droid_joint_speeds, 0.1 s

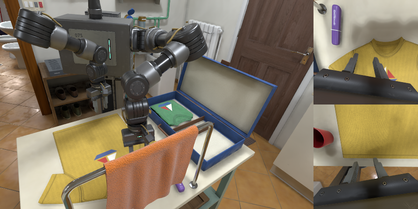R joints 107 -21 -108 127 -61 -1 7, 251 39 80, 0 0 -100, 74 -68 0, 44. L joints 108 27 -127 101 -62 2 -2, 559 260 82, 13 9 -99, 29 -96 -5, 44. Torso joints 702. Base. Camera 1030 282 624, -84 5 -54, 1 100 7

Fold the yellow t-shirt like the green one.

[-0.35, -0.04, -0.02, -0.07, -0.19, -0.25, 0.48, 0.60, -0.16, 0.03, 0.03, -0.15, 0.02, -0.14, 0.52, 0.59, -0.010, 0.000, 0.000, 0.00]
